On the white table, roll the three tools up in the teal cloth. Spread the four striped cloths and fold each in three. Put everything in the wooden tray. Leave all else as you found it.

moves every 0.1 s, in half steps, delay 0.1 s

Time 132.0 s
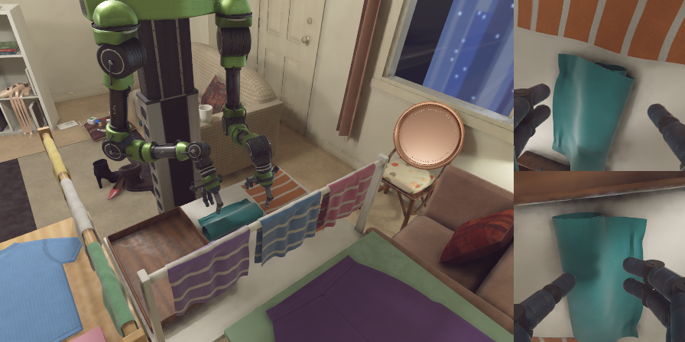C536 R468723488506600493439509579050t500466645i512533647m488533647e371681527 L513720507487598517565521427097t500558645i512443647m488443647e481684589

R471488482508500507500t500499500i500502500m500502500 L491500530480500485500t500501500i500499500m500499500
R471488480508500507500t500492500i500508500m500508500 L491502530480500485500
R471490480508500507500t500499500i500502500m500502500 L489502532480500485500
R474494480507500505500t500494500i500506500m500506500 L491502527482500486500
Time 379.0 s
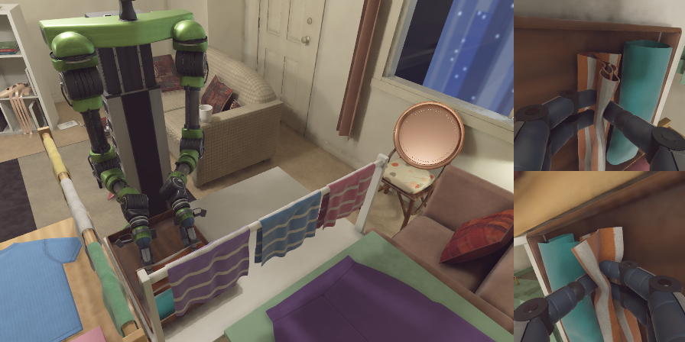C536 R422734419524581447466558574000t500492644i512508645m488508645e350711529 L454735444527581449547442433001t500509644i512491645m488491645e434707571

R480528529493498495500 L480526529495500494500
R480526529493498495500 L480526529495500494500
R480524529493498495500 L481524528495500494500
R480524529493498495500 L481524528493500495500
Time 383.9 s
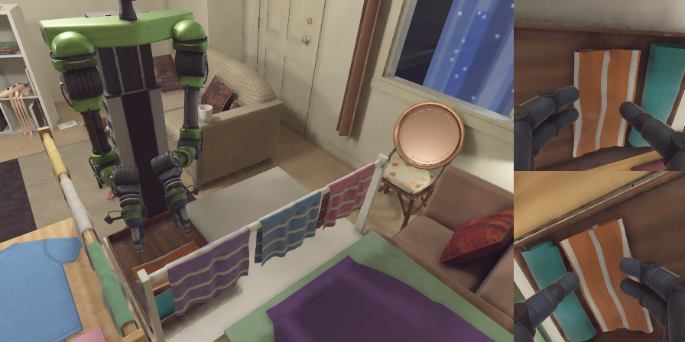C536 R413717431513595471467532589040t500471645i512528647m488528647e354711524 L445717455514595472555469422040t500529645i512472647m488472647e433705564

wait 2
B500501500
B503508500
B509522500
B515537500
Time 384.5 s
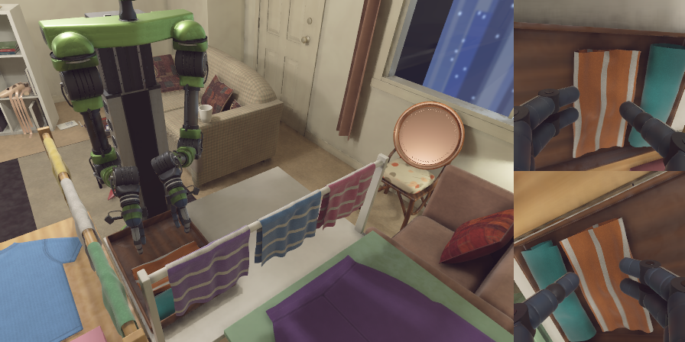C536 R415717431514595471467532589040t500471645i512528647m488528647e357711525 L446717455514595472555469422040t500529645i512472647m488472647e437705565

B519548500
B521552500
B521550500
B517542500
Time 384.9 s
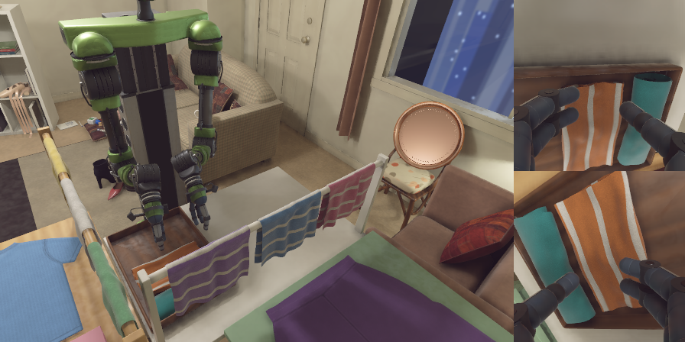C536 R437717437513595471466532589040t500471645i512528647m488528647e379711530 L469718462514595472555469422040t500529645i512472647m488472647e458705571

B511528500
B505512500
hold
hold
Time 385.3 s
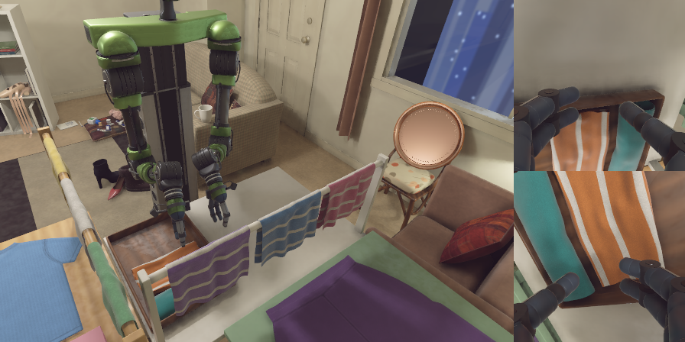C536 R447717440513595471467532589040t500471645i512528647m488528647e386711533 L478717464514595472555469422040t500529645i512472647m488472647e466705573

hold
L504502502
hold
hold
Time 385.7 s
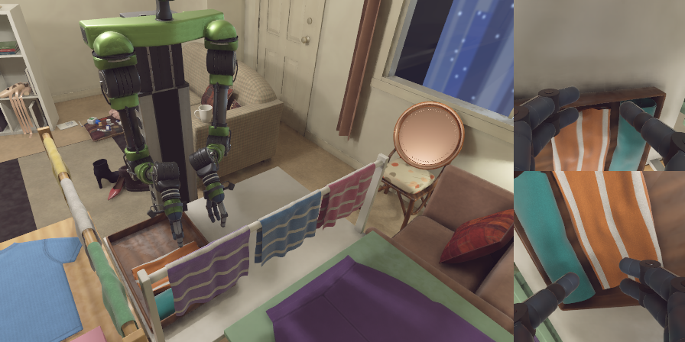C536 R445717439513595471467532589040t500471645i512528647m488528647e386711533 L477717464514595472555469422040t500529645i512472647m488472647e465705573

hold
hold
hold
hold
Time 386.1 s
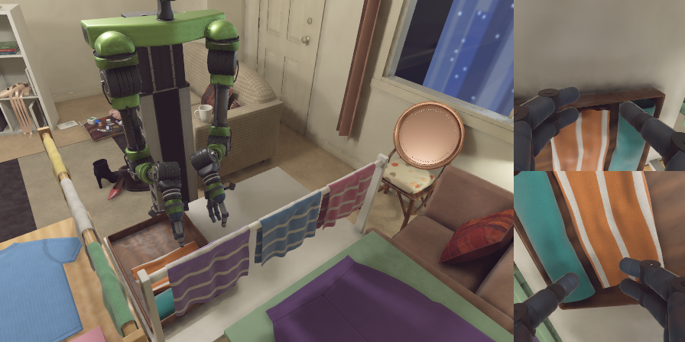C536 R446717440513595471467532589040t500471645i512528647m488528647e386711533 L477717464514595472555469422040t500529645i512472647m488472647e465705573

hold
R512494506495498497500 L513494507495498497500
R526488510488496492500t500499500m500501500 L527488512488498492500
R546478517479494486500 L551476519479496486500
R562468520472492481500 L566468522472494481500
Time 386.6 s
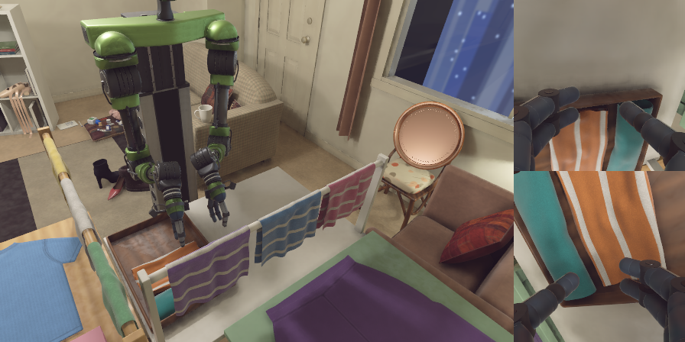C536 R448716440516593468466535587040t500471645i512528647m488528647e385711534 L480716465517594469555465424040t500529645i512472647m488472647e466706576

R575462520468492479500 L577462523467494478500
R578458517466490476500i500501500 L580458521466494476500t500501500i500499500m500499500
R577458513466490476500 L581456515464494475500
R576456509466490476500t500499500i500501500m500501500 L578454512466492473500t500501500
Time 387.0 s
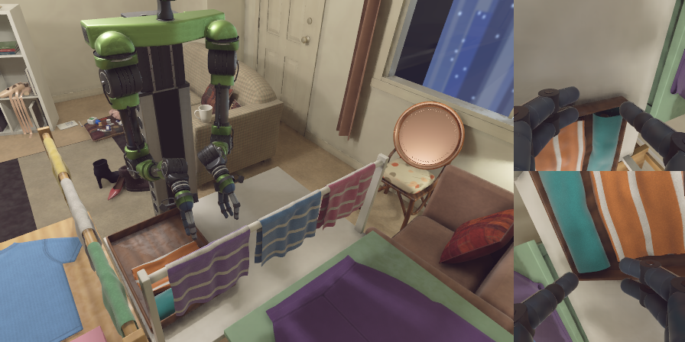C536 R460710442528584454468553578041t500470645i512528647m488529647e383711537 L492710467528584454552447433040t500529645i512472647m488472647e468708585

R573454506464490477500 L575454507466492473500
R571452502464492477500i500501500 L575454504466494473500t500501500i500499500m500499500
R571450500463492476500 L573450498464496475500
R570448495463492476500i500501500 L572448497464496475500
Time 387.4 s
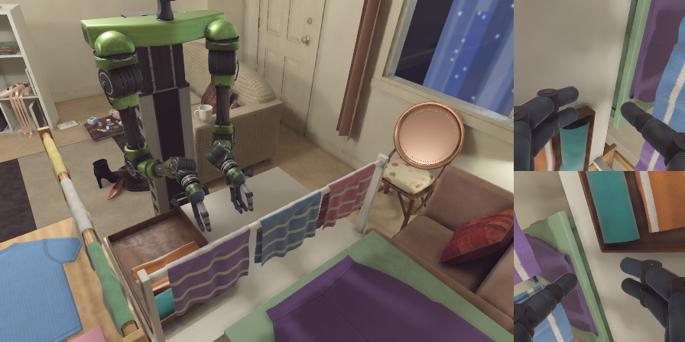C536 R472702443540570441472571565043t500470645i512529647m488529647e383711538 L505702468541570441545428447042t500530645i512471647m488471647e469710591

R572446491461492477500 L571446492464496475500
R571444487463492479500t500499500i500501500m500501500 L570444488466496473500t500501500i500499500m500499500
R572442484463492479500 L569442484466498473500
R568442482464492480500 L566442481467498475500
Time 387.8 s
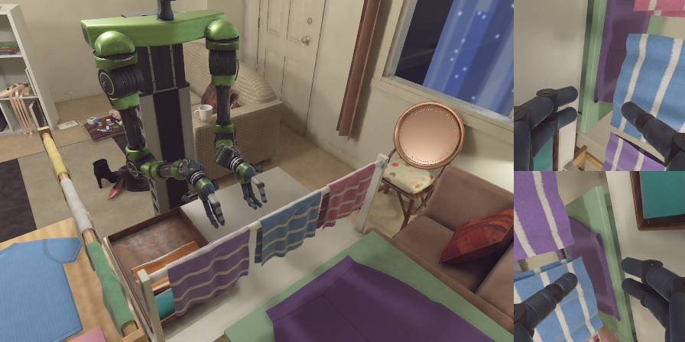C536 R483692441550551430480586548044t500469645i512530647m488530647e387711535 L517692466551551431535414463044t500531645i512470647m488470647e470710592

R559448484468494482500 L556450481471498477500
R546460487475494484500 L543460484476498483500
R529476492484496490500 L525476490486500488500
L512488496492500493500
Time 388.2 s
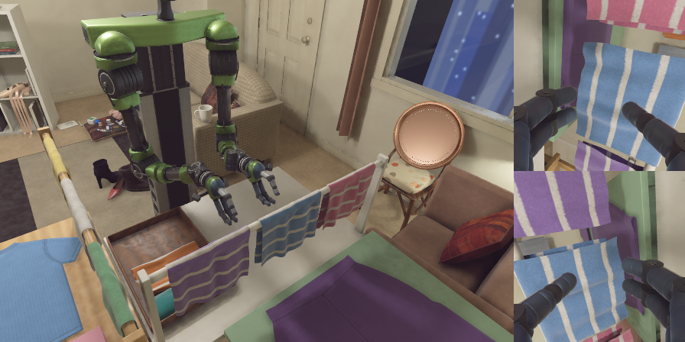C536 R493684438557534425487594532045t500469645i512530647m488530647e392710532 L526684463557534425525406476044t500531645i512470647m488470647e472709589

hold
hold
hold
hold
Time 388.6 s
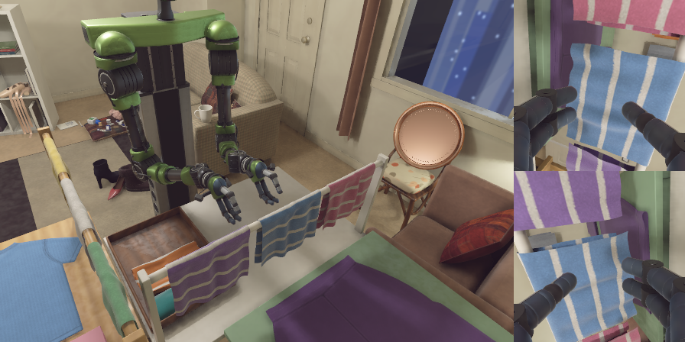C536 R494682437558531425488595530045t500469645i512530647m488530647e392710532 L527683462557531424523405478044t500531645i512470647m488470647e472709589

hold
hold
R498504501
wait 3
R506494495497500500500 L508492494499500498500
R516482488494500499500t500501500i500499500m500499500 L514482486496500495500t500499500i500501500m500501500
R529466475489500499500 L527466473494500492500
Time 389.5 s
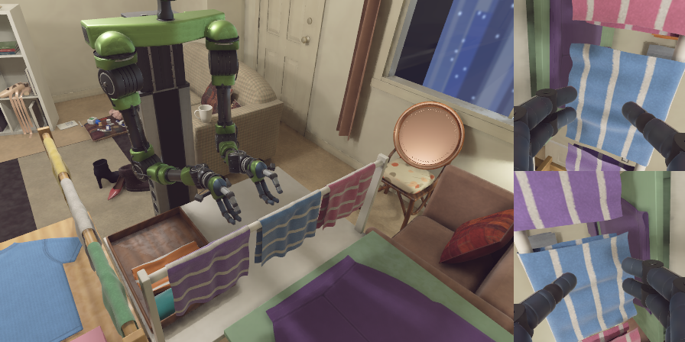C536 R495681437558530424488595529044t500469645i512530647m488530647e393710531 L528681462558530424522405479044t500531645i512470647m488470647e472709588

R539456466485500497500 L535456464491500489500
R546448461483498495500 L543448458490500487500
R549444459483498495500m500499500 L544444455490502487500i500501500m500501500
R549442459482498496500t500504499i500497499m500496499 L544442455490502487500t500499500
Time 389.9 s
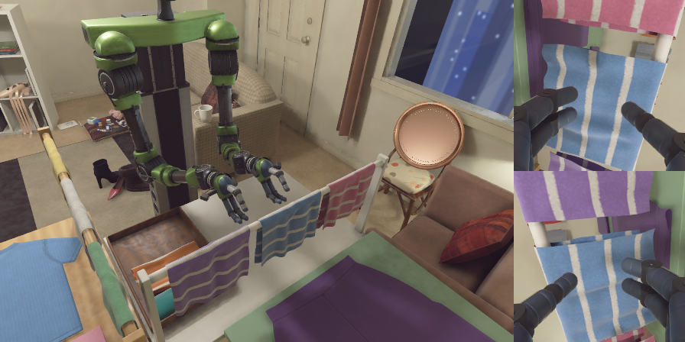C536 R502674431559523422490597521043t500469645i512529647m488529647e401708525 L534673455559523423516403483043t500531645i512471647m488471647e476707580

R547444460482498496500t500501500i500499500m500499500 L542444456490502487500
R542452466485498497500t500505499i500496499m500496499 L537452463491500489500t500496499i500504499m500504499
R533462474489498499500t500499500i500500501m500501500 L529462472493500491500t500499500i500501500m500501500
R519478485 L518478484
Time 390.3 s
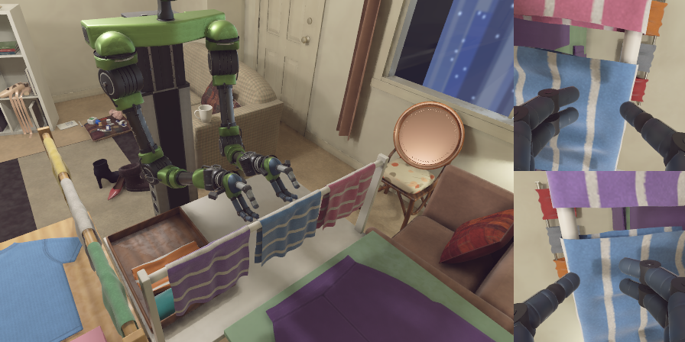C536 R509665424560515421491599513037t500473645i512527646m488526646e409704519 L541665449560516422510401488038t500528645i512473647m488473646e479704572

R508488494t500498501 L507488492i500499500
hold
R500500500499500498500
hold
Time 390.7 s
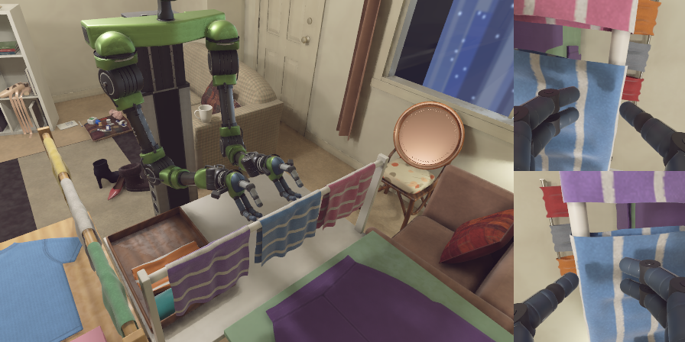C536 R510663424560514421491599511040t500471646i512528647m488528646e410704518 L542663448560514421509401489039t500529645i512472647m488472647e480703571

hold
hold
hold
R503500495 L505500496
R508498488t500501500i500499500 L511498488m500501500
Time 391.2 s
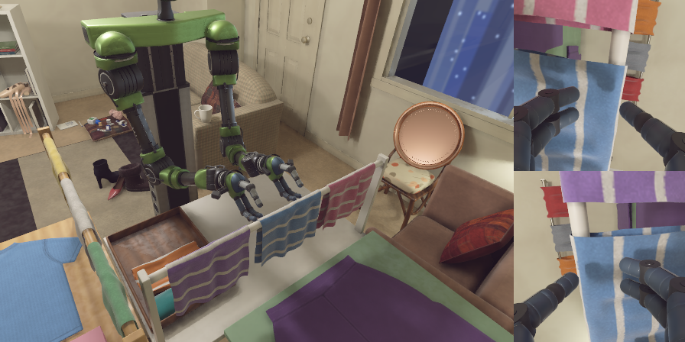C536 R510663423560514421492599511040t500471646i512528647m488528646e410704518 L542663448560514421509401489039t500529645i512472647m488472647e480703571

R517496479t500504499i500496499m500498500 L518498478t500496499i500503499m500503499
R522498473t500502500i500498500 L522498473t500498500i500502500m500502500
R522498473t500503499i500497499 L522498473t500497500i500502500m500502500
R519500475t500500501i500499500 L519498475t500500501
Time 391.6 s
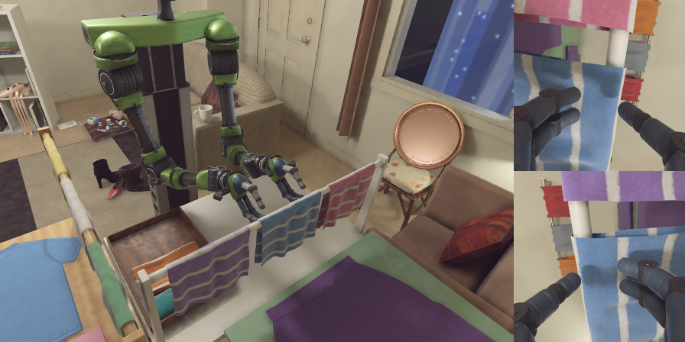C536 R513663420560514421492599511036t500473645i512526647m488526646e413701515 L544663444560514421509401489035t500527645i512474646m488474646e482701567

R514502482 L514500482
R509504485t500499500m500501500 L510504487
R507504489t500501499m500499500 L507504489t500499500
R505504491i500499500m500498500 L508504491
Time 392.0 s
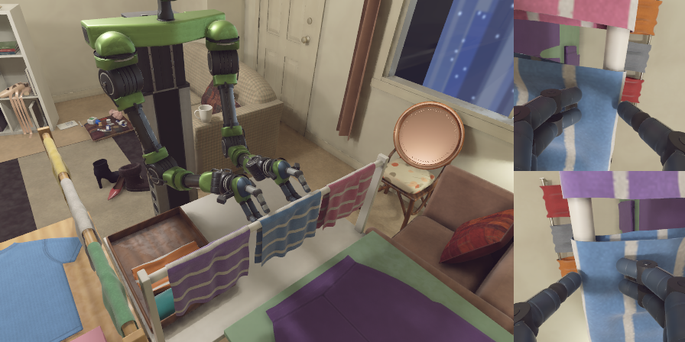C536 R515663417560514421492599511035t500473646i512525647m488526646e415700513 L547662441560514421509401489035t500527646i512475646m488475647e483699564

R505500491t500504499i500498499 L507500492t500496499i500502500m500503500
R505496491t500507499i500495499m500497500 L507498492t500497500i500503500m500502500
R507496489t500509498i500494499m500495499 L505496491t500497499i500502500
R510496490t500508498i500495499 L507496489t500494498i500504499m500504499
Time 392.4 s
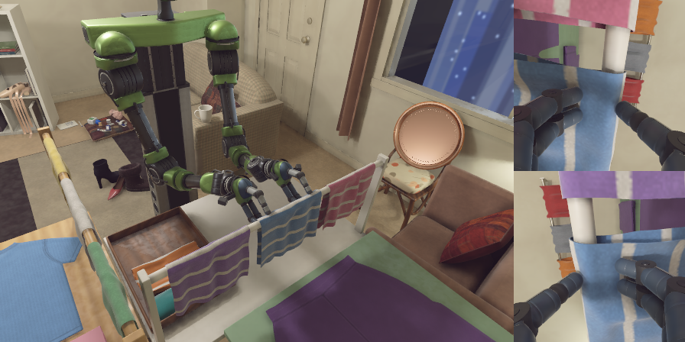C536 R516662416560514421492599511031t500476645i512523646m488524646e416699512 L548662440560514421508401489031t500524645i512476646m488477646e484699563

R508498488t500507499i500495499m500495499 L508496488t500491497i500506498m500507498
R508500488t500502500i500499500m500499500 L510496490i500505499
R508502488t500502500i500499500 L508500491t500494499i500504499
R508504491t500503500i500499500m500499500 L507502492m500502500
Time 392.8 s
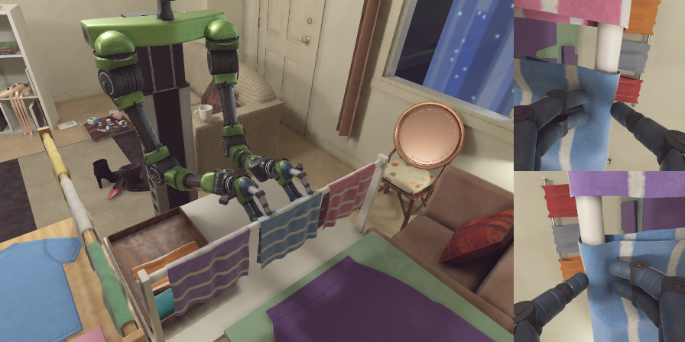C536 R517660414560513421492599511021t500481644i512518645m488519645e418698511 L549660438560514421508401489019t500518643i512482645m488483645e485697561

Rt500504500i500498500 L505504493t500497500i500501500m500501500
Rt500504499i500497500m500498500 Lt500499501i500500501m500500501
Rt500505499i500496500m500496500 Lt500498500m500501500
Ri500495499m500496499 Lt500497500i500502500m500503500
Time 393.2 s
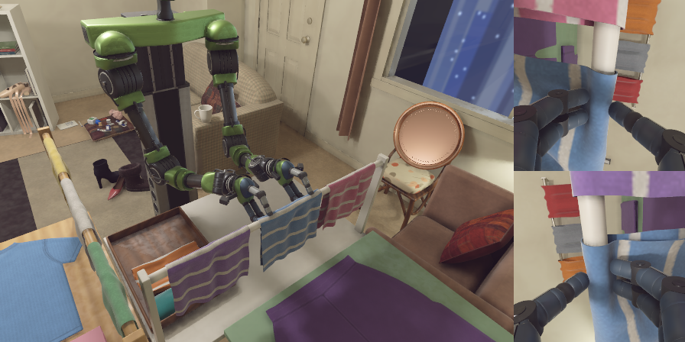C536 R517660414560513421492599511020t500482644i512519645m488520646e418698510 L549660438560514421508401489019t500518644i512482645m488482645e485697561

Rt500506499 Lt500495499i500503499m500504499
Li500504499m500505499
hold
Ri500495499m500496499
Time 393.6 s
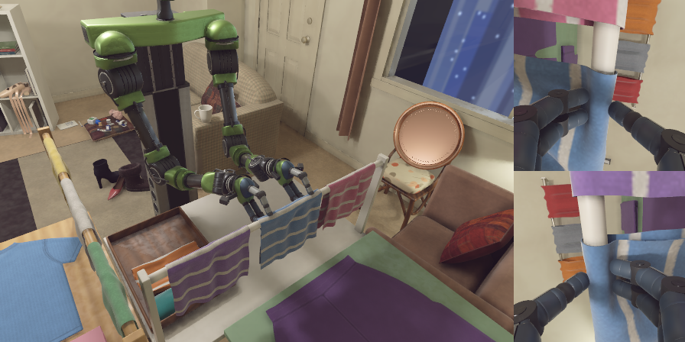C536 R517660414560513421492599511020t500482644i512519645m488519646e418698510 L549660438560514421508401489018t500517644i512482645m488482645e485697561

hold
hold
hold
R503504498 L503504498
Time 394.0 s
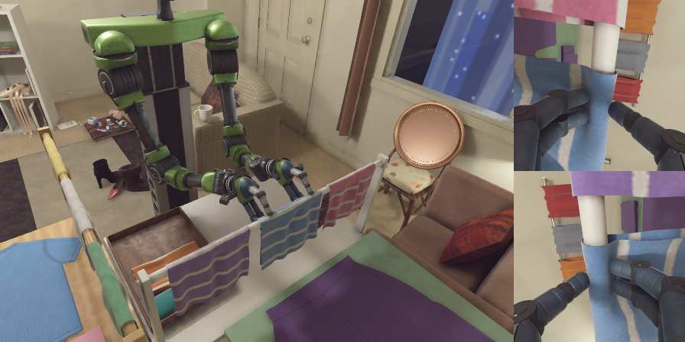C536 R517660414560513421492599511020t500482644i512519645m488519646e418698510 L549660438560514421508401489018t500517644i512482645m488482645e485697561

R500504500 L500502500
R500502503 L500502503
R497502505 L497502505
R496502508 L496500508t500494498
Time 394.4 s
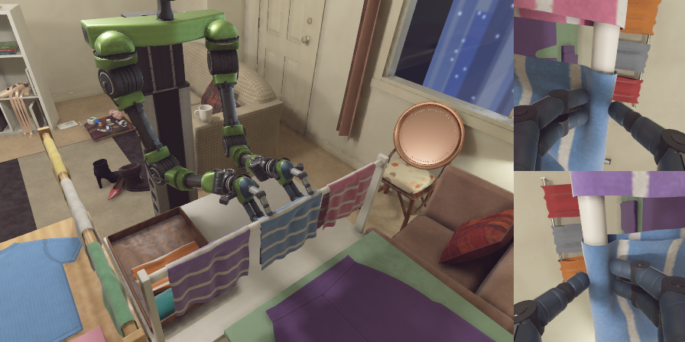C536 R517660414560514421492599511020t500482644i512518646m488519646e418698511 L549660438560514421509401489018t500517644i512482645m488482645e485697561

R495502509i500494499m500496499 L495500509i500504499
R495500509t500506498 L493500511
R495500509t500506498m500497499
R493500508t500506498i500495499m500497499 L493500508t500496499i500503499m500504499
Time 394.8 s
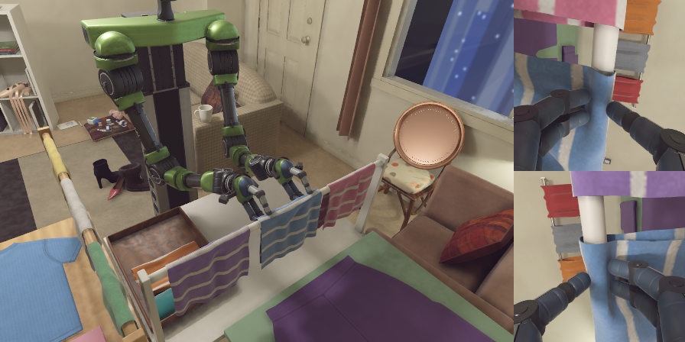C536 R517660415560514421492599511015t500484644i512516646m488517645e417699512 L548660439560514421509401489012t500514643i512484645m488485645e484698562

R495502507m500497500 L495500507i500502500
R495502507t500503499i500497499 L495500507t500498500i500502500m500502500
R495502507t500503500i500497500m500498500 L495500507t500498500i500502500m500502500
R495500507m500498500 L495500507i500502500m500502500
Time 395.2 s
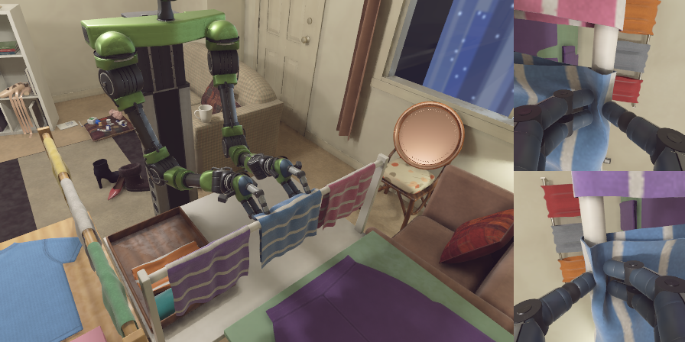C536 R516660416560514421492599511008t500489642i512512645m488514645e416699512 L548660440560514421509401489007t500511642i512487645m488487644e484698563

R495500507t500502500i500498500m500497500 L495502507t500498500i500502500m500503500
R495500507t500503499i500497499 L495502507t500498500i500502500
R495500507m500497499 L495502507t500498500i500502500
R495500507i500497499 L495500507t500498500i500502500m500502500
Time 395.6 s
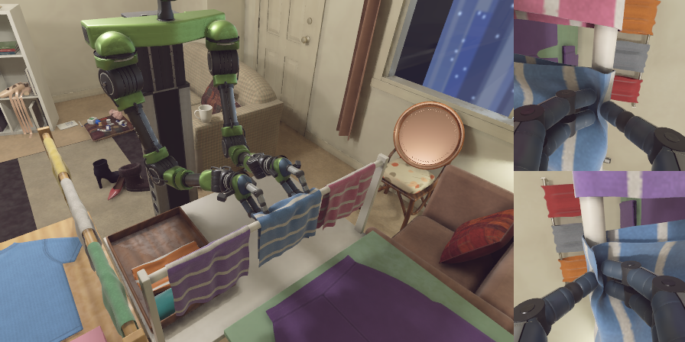C536 R515660417560514421492599511002t500492642i512509645m488511645e416700513 L547659441560514421509401489002t500509642i512489645m488490645e484699564

R495500507t500502500i500498500 L495500507t500498500i500502500m500502500
R495500507 L495500507t500498500i500502500m500502500
R495502507m500498500 L495502509t500497499i500503499m500502499
R493502508i500497499 L493500511m500503499
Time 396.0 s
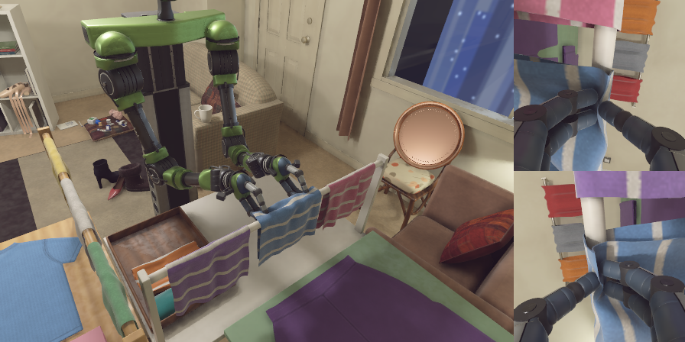C536 R515659418560514421492599511000t500492643i512509645m488511644e415700513 L546659442560514421509401489000t500508643i512490645m488491645e483699565

R492502509t500503499m500497500 L493500511i500503499
R493500508
hold
Ri500497499
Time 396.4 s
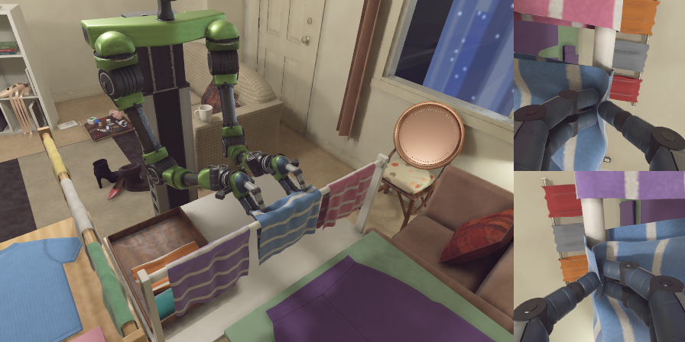C536 R514659419560514421492599511000t500492643i512509645m488510645e414701514 L545659443560514421509401489000t500507643i512490645m488491645e483700566

Rm500497499
hold
hold
hold
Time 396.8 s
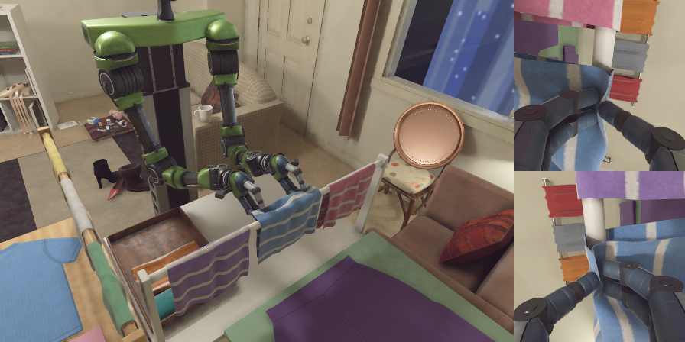C536 R514659419560514421492599511000t500492643i512509645m488510645e414701514 L545659443560514421509401489000t500507643i512490645m488491645e483700566

R495500507501500502500t500505498i500495498m500496498 L495500507501500502500t500495498i500505498m500504498
R492496512502500503500t500512495i500490496m500491496 L492496512t500489494i500510496m500509496
R486490521505500503500t500515493i500487495m500488495 L485490522505500503500t500486493i500512495m500512495
R481486531507500505500t500515492 L481486531507500505500t500486493i500512495
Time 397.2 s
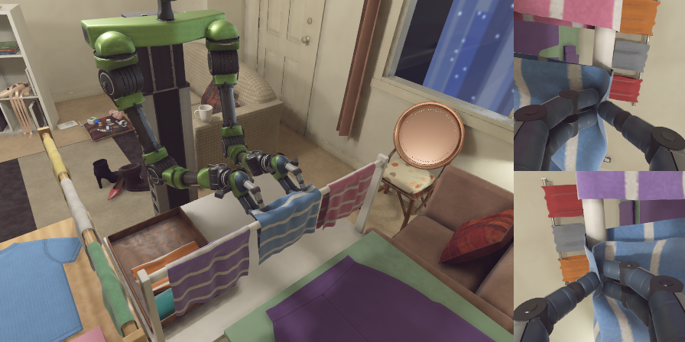C536 R513659420560515421491599512000t500493643i512509645m488509645e414701515 L545659444560515421509401488000t500507643i512491645m488492645e482700566

R477484539509500505500i500486494 L477482539509500508500
R475482546512500506500t500515492m500488495 L474482544510500510500
R474482551515502506500 L471480551512500511500t500485493
R472480555518502506500 L469480555513498513500
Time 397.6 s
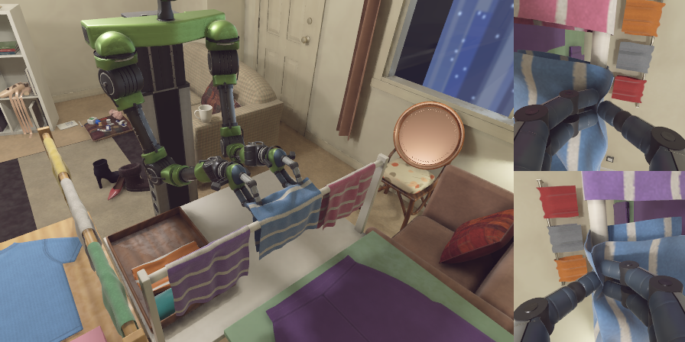C536 R509656425559521422488598517000t500493643i512509645m488509645e412703518 L541656450559521422514402484000t500507643i512491645m488492645e481702569

R470480562519502508500 L468480559511498514500m500512495
R468482566519500508500 L466480563512498516500i500513495
R469486570519500508500 L465486566512500516500t500485492
R468490569521502507500 L465490569514500517500i500513494
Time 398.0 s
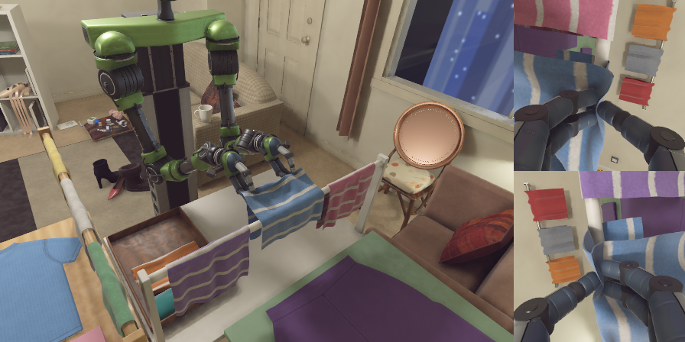C536 R504653435557531424485595527000t500493643i512509645m488509645e411704521 L536652459558531425522405478000t500507643i512491645m488492645e479704573

R466496573521502507500 L465496571515500516500m500513495
R464502574522502508500 L462502574515498516500
R464508574520502509500 L463508573516498513500
R469512568517502509500 L468514566516498513500m500513494
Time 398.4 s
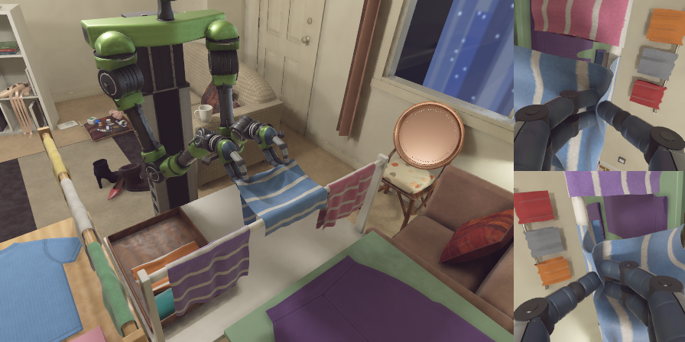C536 R499652446555542428481591538000t500493643i512509645m488509645e409705525 L531652470555542428530409471000t500507643i512491645m488492645e477706577

R480520549516502508500 L480520549513500510500i500513494
R494528531513502507500 L494526531510500510500
R503540513509502505500 L504540515508500507500
R511554504507500505500 L511554504507498505500
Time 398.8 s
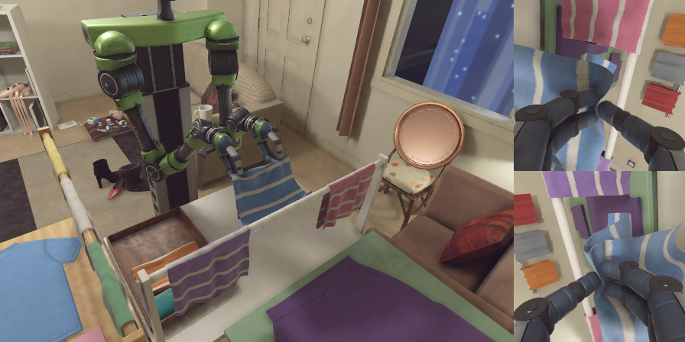C536 R496655454553550431478586546000t500493643i512509645m488509645e408706527 L527655478552550431535413465000t500507643i512491645m488492645e476707580

R516568495505500503500 L516570495505500503500
R520578487505500503500 L520578487505500503500
R522576480 L521576481
R521564478 L521564478502500503500
